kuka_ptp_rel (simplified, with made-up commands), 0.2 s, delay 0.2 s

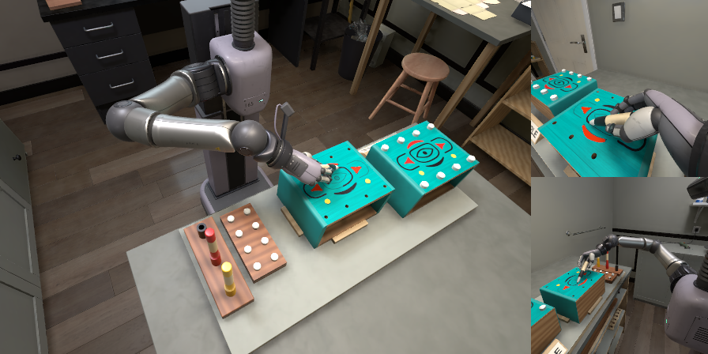R joints 115 58 82 105 -65 -41 52, 514 -33 189, -13 74 -66, 99 17 -1, 11, tips 12 27 105, 19 52 105, 5 50 105, -9 36 47. Torso joints 707. Base. Camera 800 -374 708, -50 33 -80, 49 87 4

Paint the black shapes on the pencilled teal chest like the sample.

PTP_REL {A1 -0.23, A2 1.05, A3 0.22, A4 -0.42, A5 1.12, A6 -0.73, A7 -1.84}
GRIP(0.0)
